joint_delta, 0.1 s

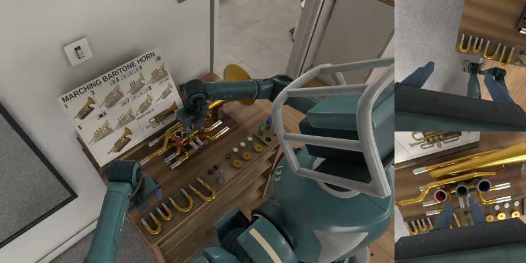R joints 76 8 -71 78 -116 99 -116, 523 8 192, 17 0 -99, 0 -100 0, 36. L joints 133 77 -126 125 -79 90 -135, 349 329 247, 1 -1 -100, 0 -100 1, 110. Torso joints 355. Base. Camera -20 396 1037, 48 -37 -80, -64 -77 -3

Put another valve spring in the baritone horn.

R470598507625510513521500 B500500500
